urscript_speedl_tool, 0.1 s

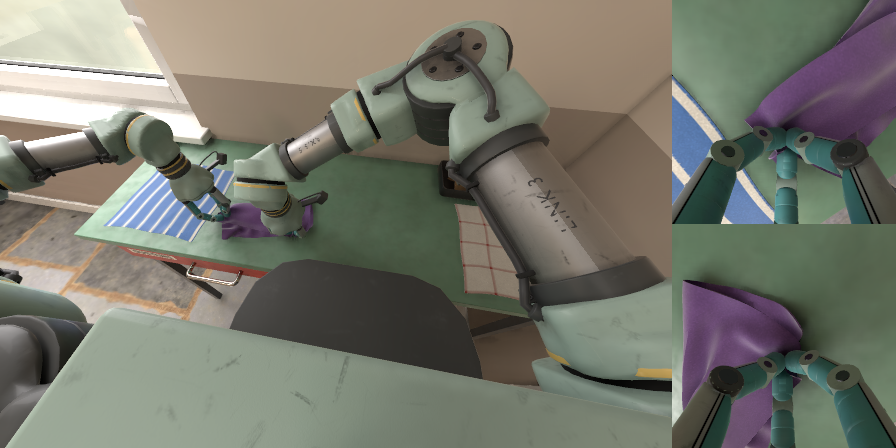R -108 485 311, 4 97 24, -17 24 -95, 3, tips 0 -7 149, 9 5 148, -11 5 147. L -306 487 364, 24 97 -4, 96 -24 -17, 3, tips 0 9 147, 7 -1 147, -12 -4 147. Base. Head 10 56. Camera 1244, 0 83 56, 100 0 0

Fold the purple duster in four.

speedl(in_tool([0.000, 0.000, 0.000, 0.00, 0.00, 0.00]), a=5) # right
rq_move(255) # right
set_thumb([0.000, 0.102, -0.066]) # right
set_index([-0.112, -0.062, -0.102]) # right
set_middle([0.135, -0.073, -0.093]) # right
speedl(in_tool([0.000, 0.000, 0.000, 0.00, 0.00, 0.00]), a=5) # left
rq_move(255) # left
set_thumb([0.000, 0.000, 0.000]) # left
set_index([0.000, 0.000, 0.000]) # left
set_middle([0.000, 0.000, 0.000]) # left
set_base([0.000, 0.000, 0.00])
set_head([0.00, 0.00])
